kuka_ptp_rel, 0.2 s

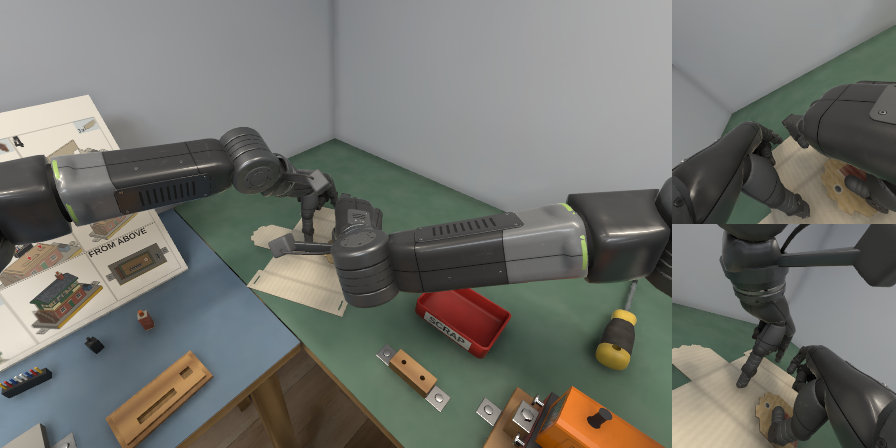R joints 110 15 -110 104 -155 74 -65, 601 33 25, 48 17 -86, 88 -6 47, 33, tips 15 14 109, 16 80 110, 6 44 74, -10 40 66, -21 39 60. L joints 110 31 -104 84 81 -41 35, 648 71 22, 6 -14 -99, -89 45 -12, 64, tips 17 7 125, 15 -100 125, 6 -44 74, -10 -40 67, -21 -39 60. Torso joints 180. Base. Head 4 30. Camera 170 7 411, 77 6 -64, 7 -100 -1

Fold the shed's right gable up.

R: PTP_REL {A1 -0.55, A2 -0.20, A3 -0.30, A4 -0.24, A5 -0.61, A6 -0.03, A7 0.36}
L: PTP_REL {A1 -0.16, A2 1.42, A3 1.33, A4 -0.76, A5 4.12, A6 -0.15, A7 -8.52}
L: GRIP(49.3)
L: SET_thumb({thumb_x -0.6, thumb_y -7.2, thumb_z -1.7})
L: SET_index({index_x 0.1, index_y 6.0, index_z 0.2})
